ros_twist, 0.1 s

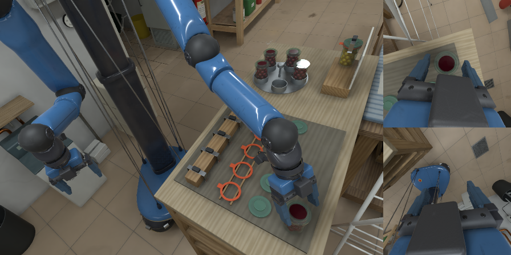R 315 -288 135, 0 0 -100, 0 -100 0, 94. L 760 185 118, 44 -2 -90, -5 -100 0, 80. Base. Camera 871 -75 719, -65 23 -73, 51 84 -19

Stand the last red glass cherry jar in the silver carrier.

right_twist: {linear: {x: 0.000, y: 0.000, z: 0.000}, angular: {x: 0.00, y: 0.00, z: 0.00}}
right_gripper: {position: 0.094}
left_twist: {linear: {x: 0.000, y: 0.002, z: -0.054}, angular: {x: 0.00, y: 0.00, z: 0.00}}
left_gripper: {position: 0.080}
cmd_vel: {linear: {x: 0.000, y: 0.000}, angular: {z: 0.00}}
